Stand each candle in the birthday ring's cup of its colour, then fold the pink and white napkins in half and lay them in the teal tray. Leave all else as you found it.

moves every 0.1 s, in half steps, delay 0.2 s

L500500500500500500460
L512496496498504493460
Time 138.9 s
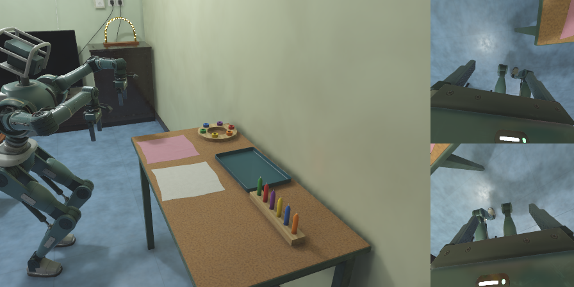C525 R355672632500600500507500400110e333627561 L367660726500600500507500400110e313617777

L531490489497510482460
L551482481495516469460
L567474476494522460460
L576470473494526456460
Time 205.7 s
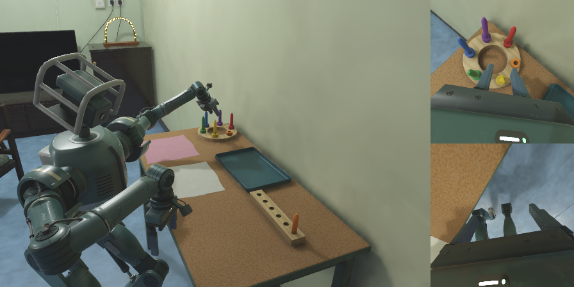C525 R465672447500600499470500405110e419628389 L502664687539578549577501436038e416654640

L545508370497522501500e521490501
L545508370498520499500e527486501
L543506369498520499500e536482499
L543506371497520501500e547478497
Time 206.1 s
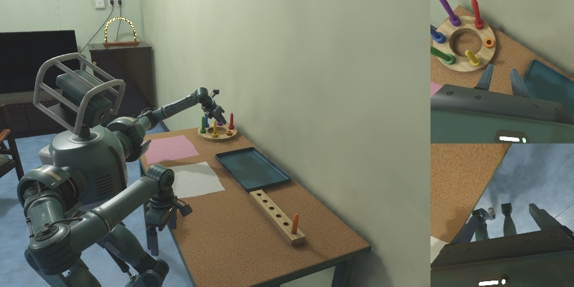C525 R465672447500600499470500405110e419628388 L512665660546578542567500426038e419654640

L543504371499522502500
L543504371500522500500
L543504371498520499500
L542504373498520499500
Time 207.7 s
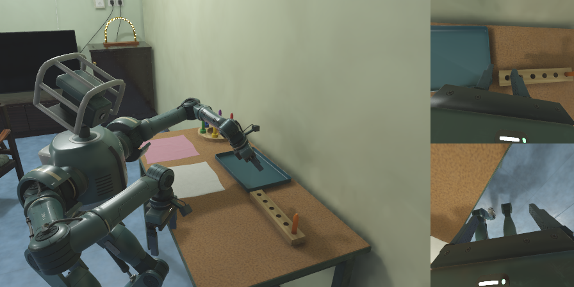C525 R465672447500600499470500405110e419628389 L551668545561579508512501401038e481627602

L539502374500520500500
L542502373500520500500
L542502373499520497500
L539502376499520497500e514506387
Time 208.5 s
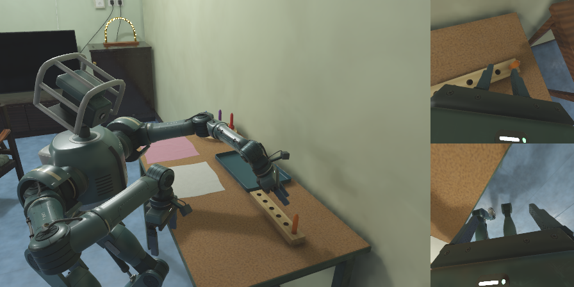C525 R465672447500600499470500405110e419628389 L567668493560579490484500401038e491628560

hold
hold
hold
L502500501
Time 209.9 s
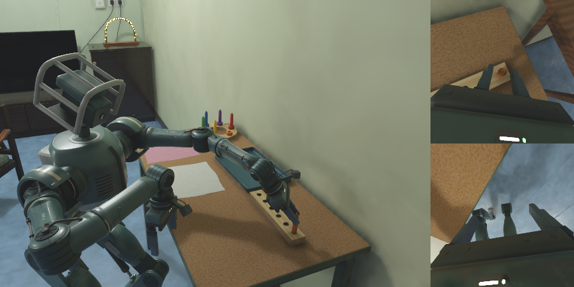C525 R465672447500600500470500405110e419628388 L575681485560579488480500402033e491636547

hold
hold
L498500499499500502482
hold
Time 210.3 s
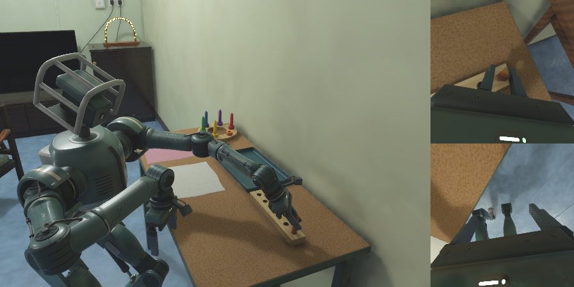C525 R465672447500600500470500405110e419628388 L577685484561579488479500402030e491640544

L500500500500500500500
hold
hold
L500500500500500500494
hold
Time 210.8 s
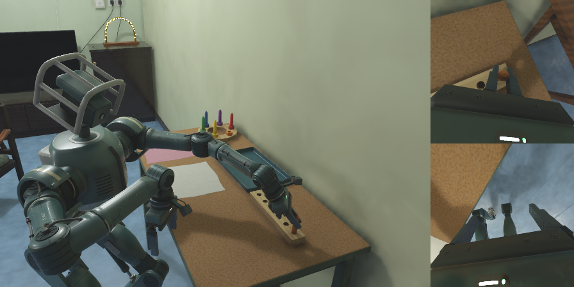C525 R465672447500600500470500405110e419628388 L576685484560579487480500402017e491640544

hold
L500480500
L499454502e499474502
L498422514e501456515
L493408534500496500500e503448535
L483426570500492500500e507452580
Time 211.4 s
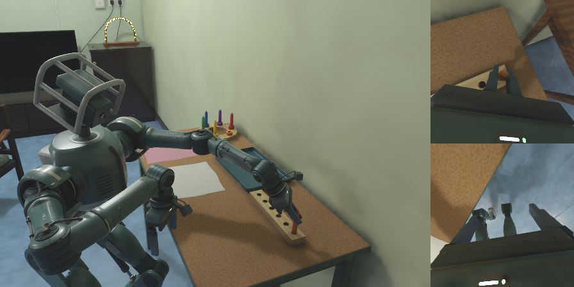C525 R465672447500600500470500405110e419628388 L576676485560579487479500402017e491635546

L475458601500490500500e505464618
L471484625500488500500e498478634
L467496632500486500500
L466502636502486501500
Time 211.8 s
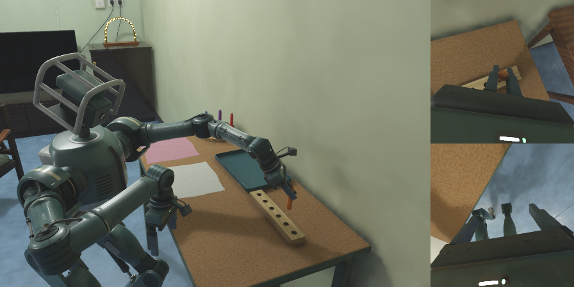C525 R465672447500600500470500405110e419628388 L572665502561579491485500401017e491627561

L466502636499486502500
L466502634499484502500e459500613
L468500635502484501500
L466500634502486501500
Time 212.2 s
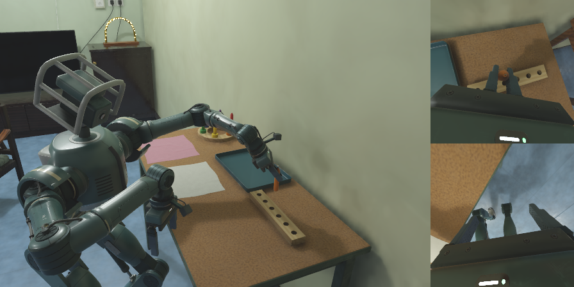C525 R465672447500600500470500405110e419628388 L564665531562579497496499400017e487627589

L466502636500486500500
L466500634500486500500
L466500634502486501500
L467500632502486501500
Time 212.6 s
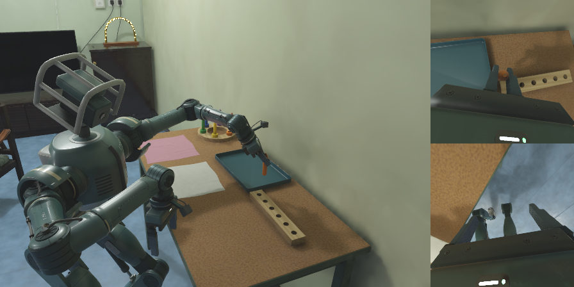C525 R465672447500600500470500405110e419628388 L556665560562579504506500400017e475629611

L467500632500486500500
L466500634500486500500
L467498632500486500500
L467498632502484501500
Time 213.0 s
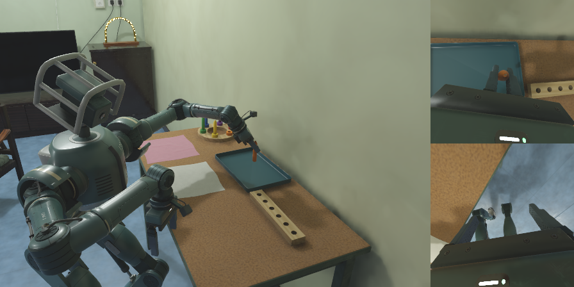C525 R465672447500600500470500405110e419628388 L548666589561579510517500401017e459635627

L467500632502484501500
L466500634500486500500
L465500632500486500500e443528519
L465500632500486500500e452528512
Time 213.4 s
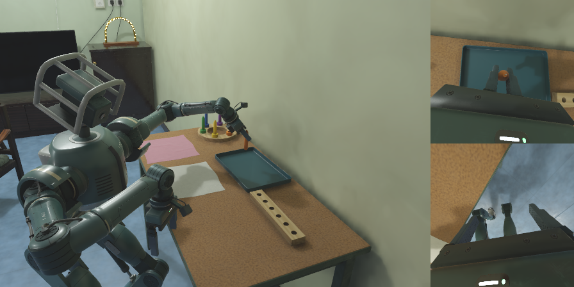C525 R465672447500600500470500405110e419628388 L541665618559579517527500404017e443641635

L467498632500486500500e461524508
L465498632500486500500
L464500634502486501500
L465500632502486501500
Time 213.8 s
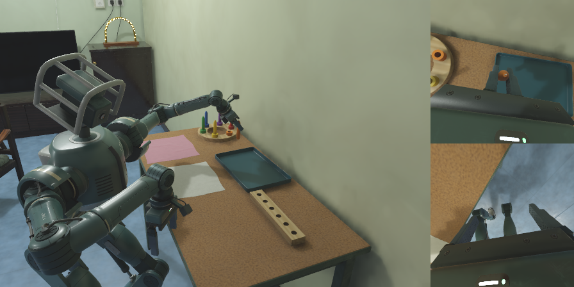C525 R465672447500600500470500405110e419628389 L533665646557579522537499407017e432647639

L465500632502486501500
L466502630500486500500
L469506620501488498500e509502499
L479510588503492499500
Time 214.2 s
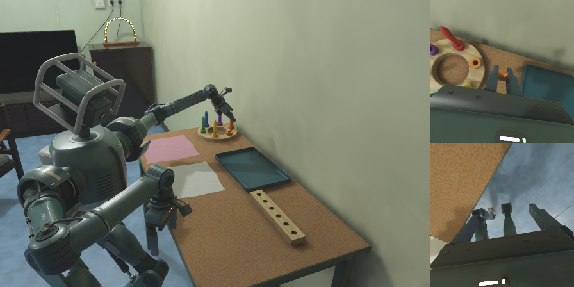C525 R465672447500600500470500405110e419628388 L524666675554579528546500411017e428648639

L489512553
L496508526
L499504510
hold
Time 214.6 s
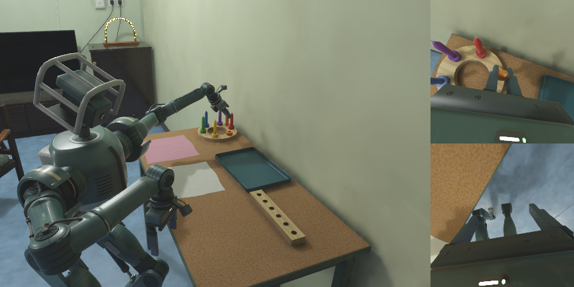C525 R465672447500600500470500405110e419628388 L520668692553579531550500414017e429648639

L500500500
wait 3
L511512504
L520524509
L522530509
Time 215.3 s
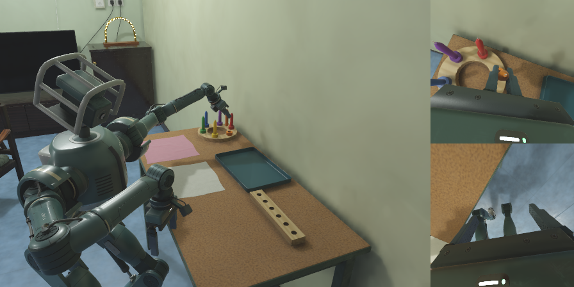C525 R465672447500600500470500405110e419628388 L520669693553579531550500413017e429648639

L517528506
L508524503
L502520501
L500518500
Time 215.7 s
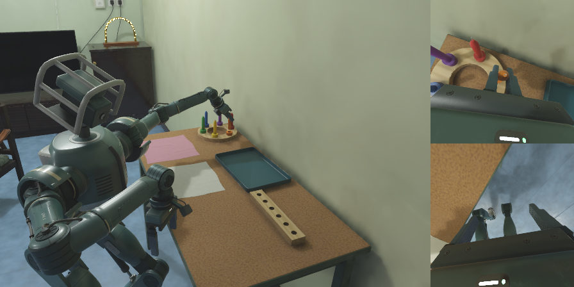C525 R465672447500600500470500405110e419628388 L524676695553579531550501414017e433647638

L500518500
L499520502
L499520502
L500520500498500499500
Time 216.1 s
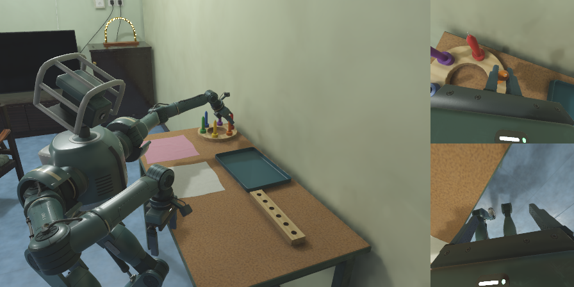C525 R465672447500600500470500405110e419628388 L524679695553579532550501414017e432647639

L500516500
L500508500
hold
hold
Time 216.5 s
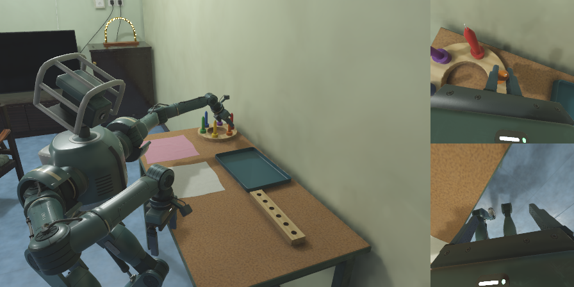C525 R465672447500600500470500405110e419628388 L524683695553579531550500414017e431647639

L500502500500500500521
hold
L500500500
hold
hold
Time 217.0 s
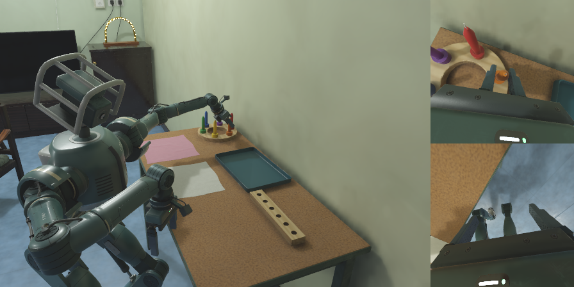C525 R465672447500600500470500405110e419628388 L524683695553579531550500414031e431647639

hold
hold
hold
hold
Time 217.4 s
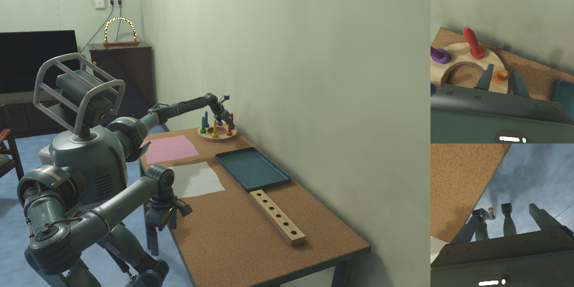C525 R465672447500600500470500405110e419628388 L524683695553579531550500414038e431647639

hold
hold
R502504520500512500460 L500482500
R505510544500526500460 L501460498
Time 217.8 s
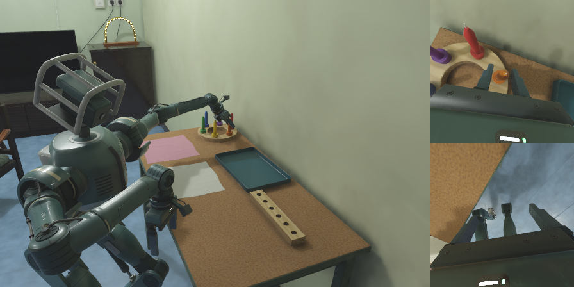C525 R465672447500600500470500405110e419628388 L524683695553579531550500414038e431647639

R507516574500546500460 L499432496502502501500
R509520600500562500460 L496418488501506503494
R511522613500570500460e575482571 L490438461504520506500
R512524616502572501460e572482581 L485470432509536511500e476518503
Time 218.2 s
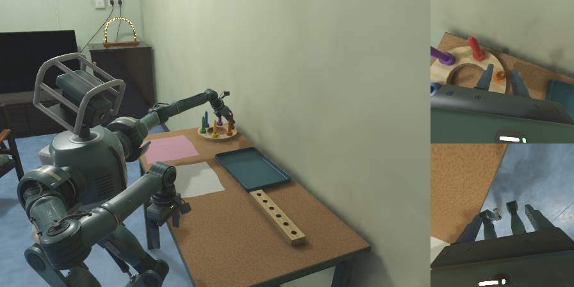C525 R466674456500600499452500412090e425627393 L524674695554579531550500413038e432646639

R512524616502574501460 L475500410512548515500
R512524618500574500500 L471516391513556517500
R512524618501574498500 L468524386513560519500
R510524615503574499500 L469526384513562519500e464522501
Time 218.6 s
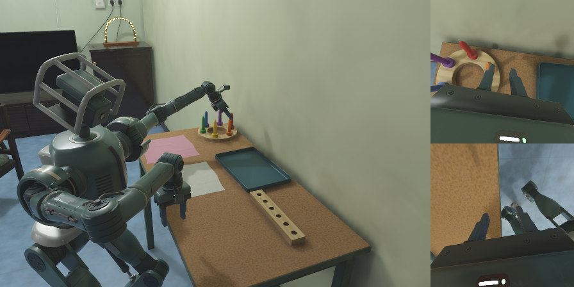C525 R468679480500600499414499449054e441623410 L521666681554581523527508404032e428649639

R511524613503572499500 L467526382513562519500
R512522609500568500500 L467526382513562519500
R510516585500554500500 L467526384513562519500
R506510557503536499500 L464526385513562519500e487504500
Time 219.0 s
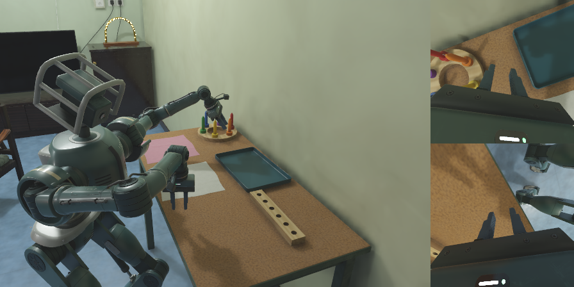C525 R470685505500600500400500501032e452623433 L514671656550586508482519404032e420653640

R504506527503518499500 L462524384513562519500e498504499
R502502507 L465524383513562519500e504496501
L464526385513562519500e515490501
L464526387513562519500e525486500
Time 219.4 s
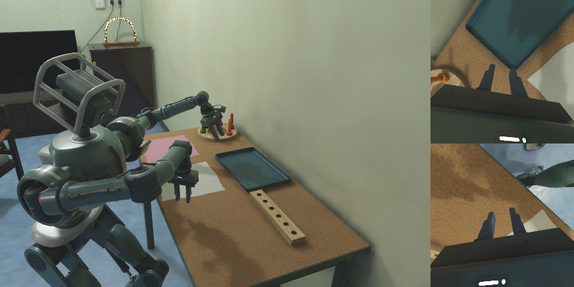C525 R472687519500600500405500530032e455623446 L507675632539592497439524424032e417654640

L465524389513560519500e532484500
L464524387513560519500e545478498
L465522389511560518500e554474495
L464524391513560519500
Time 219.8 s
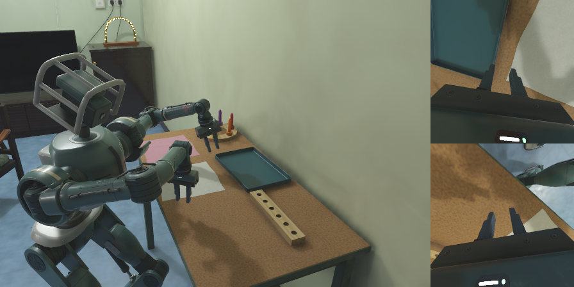C525 R472687519500600500405500530032e455623446 L500680608524597493410519462032e422651640

L466520394513560519500
L467518401511556518500
L474514424508542513500
L482510452506528508500
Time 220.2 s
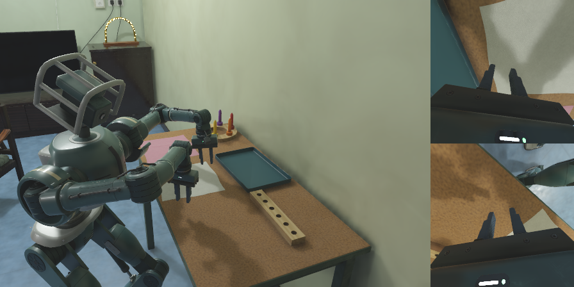C525 R472687519500600500405500530032e455623446 L492685584507600496401508507032e436644638

L491506476
L498502493
L500500500498500499500
hold
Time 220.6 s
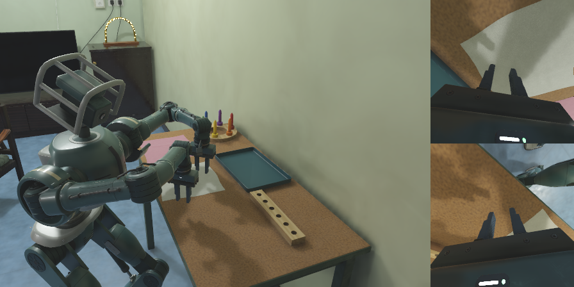C525 R472687518500600500405500530032e455623446 L488687572500600500405500530032e447641634

L502498501500500500500
hold
B500501501
B498504508
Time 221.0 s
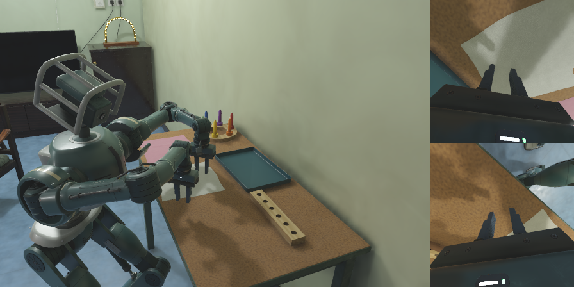C525 R472687519500600500405500530032e455623446 L488687572500600499405500530032e447641634

B495511522
B492519538
L499502504 B490525551
B488529560
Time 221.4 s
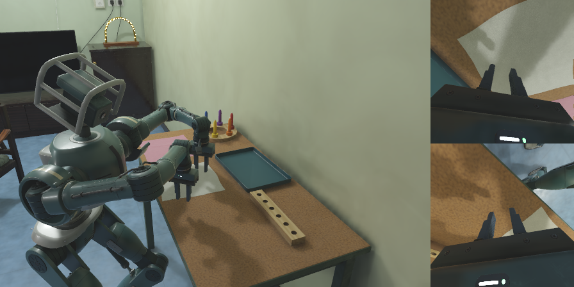C525 R471687525500600500403500526032e458623455 L486687579500600500403500526032e439640642

B487531564
B487530563
B488527557
B491523547
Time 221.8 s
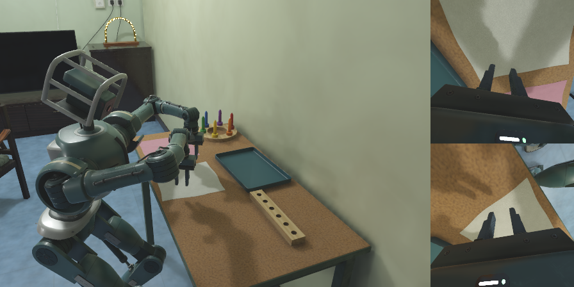C525 R467687551500600500401500510032e465623476 L473687606500600500401500510032e420641659

B494517535
B497509519
B500504508
B503506510
